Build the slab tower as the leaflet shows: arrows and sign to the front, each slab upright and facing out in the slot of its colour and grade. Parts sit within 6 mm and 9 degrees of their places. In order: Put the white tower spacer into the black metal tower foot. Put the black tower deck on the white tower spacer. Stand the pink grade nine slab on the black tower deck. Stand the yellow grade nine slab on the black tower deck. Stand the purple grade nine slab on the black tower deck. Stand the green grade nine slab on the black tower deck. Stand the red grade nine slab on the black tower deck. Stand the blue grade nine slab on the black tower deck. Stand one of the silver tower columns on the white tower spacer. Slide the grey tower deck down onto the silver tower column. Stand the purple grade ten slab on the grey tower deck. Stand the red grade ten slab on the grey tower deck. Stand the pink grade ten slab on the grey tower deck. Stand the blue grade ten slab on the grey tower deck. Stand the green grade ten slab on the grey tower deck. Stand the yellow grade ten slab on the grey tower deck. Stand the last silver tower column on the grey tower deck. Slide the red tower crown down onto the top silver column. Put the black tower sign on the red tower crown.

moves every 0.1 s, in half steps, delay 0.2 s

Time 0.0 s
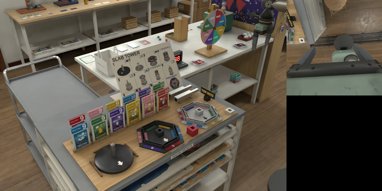C531 R654642606500600500579500561110e732597563

hold
B500502501
B500507505
B500513510
B500520515
B501526520
B501533525
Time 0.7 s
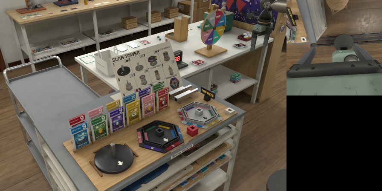C531 R649642602500600500578500563110e730597561

B501539529
B503544533
B505549537
B507554540
B508559543
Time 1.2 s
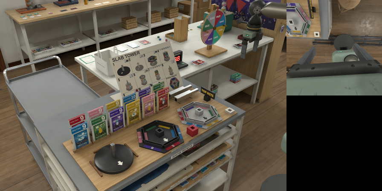C531 R628642578500600500571500571110e713597547

B511562546
B514564548
B516566549
B520567549
B523566550
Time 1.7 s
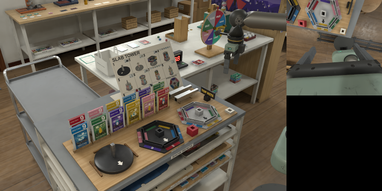C531 R594642539500600500557500582110e685597524

B525566550
B527564550
B529561549
B531558547
B531554545
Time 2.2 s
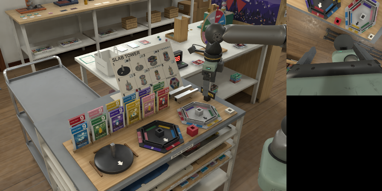C531 R560642494500600500541500591110e653597496

B530550543
B530545540
B529540536
B527535532
B524529528
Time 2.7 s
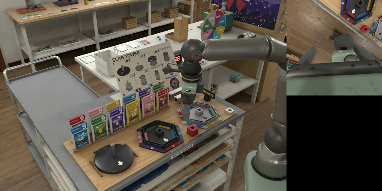C531 R535642456500600500525500597110e626597472

B520524524
B517519519
B513514515
B508509510
B504504505
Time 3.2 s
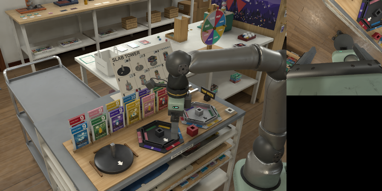C531 R522642435500600500516500599110e610597458

hold
hold
hold
hold
hold
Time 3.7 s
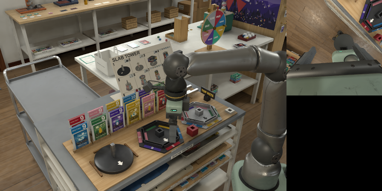C531 R521642432500600500514500599110e607597456

R500498500
R500492500e500492500
R500482500e500480500
R500470500e500468500
R500460500e500462500
R500452500e498460500
R500450500e498460500
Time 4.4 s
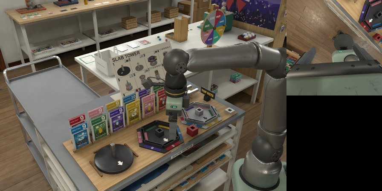C531 R521638432500600500514500599110e607593456

R500456500e500460500
R500462500e500460500
R500462500e500460500
R500458502e500460500
R500460500e500460500
